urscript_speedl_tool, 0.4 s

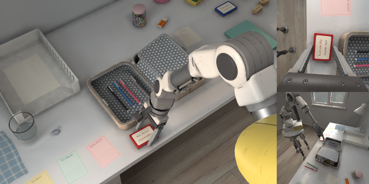R -18 1016 598, -29 96 -6, -52 -10 85, 59. Camera 1036, -3 79 61, 100 4 0

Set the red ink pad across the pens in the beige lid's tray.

speedl(in_tool([0.036, 0.023, -0.134, 0.00, 0.01, -0.02]), a=5)
rq_move(98)
